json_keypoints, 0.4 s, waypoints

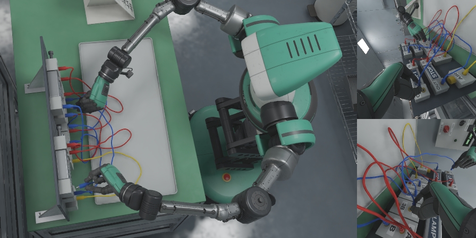R 746 -46 119, 84 2 -54, -3 100 0, 0, tips 15 36 124, 16 57 125, 7 45 63, -10 43 56, -22 42 51. L 747 263 274, 85 -3 -53, 4 100 0, 0, tips 14 -37 124, 16 -58 126, 7 -45 63, -10 -43 56, -22 -41 51. Base. Camera 720 570 1592, -19 -33 -93, -97 20 13
{"right": {"points": [645.4, -48.5, 184.6, 746.5, -56.2, 119.5, 745.9, -35.9, 119.4], "thumb": [15.3, 35.5, 124.1], "index": [15.9, 56.8, 125.3], "middle": [6.7, 44.8, 62.9], "ring": [-10.1, 43.4, 55.6], "little": [-22.0, 41.9, 51.0]}, "left": {"points": [645.0, 267.5, 337.3, 747.3, 273.4, 274.1, 746.6, 253.4, 274.1], "thumb": [14.5, -36.6, 124.0], "index": [15.7, -58.2, 125.9], "middle": [6.9, -45.1, 62.6], "ring": [-10.0, -42.7, 56.2], "little": [-22.0, -41.3, 51.1]}, "base": [0.0, 0.0, 0.000]}

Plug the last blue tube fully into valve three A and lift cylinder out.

{"right": {"points": [645.8, -48.8, 183.9, 746.9, -56.9, 118.9, 746.3, -35.9, 118.8], "thumb": [16.9, 47.8, 120.1], "index": [17.9, 45.2, 121.3], "middle": [6.7, 44.3, 63.1], "ring": [-10.4, 42.8, 55.7], "little": [-21.4, 41.3, 51.2]}, "left": {"points": [645.3, 267.2, 336.9, 747.9, 273.6, 274.1, 747.2, 253.6, 274.1], "thumb": [16.5, -42.6, 122.0], "index": [16.7, -52.2, 123.9], "middle": [6.7, -44.0, 65.7], "ring": [-10.0, -41.7, 58.4], "little": [-20.9, -41.3, 53.2]}, "base": [0.4, -0.2, 0.000]}
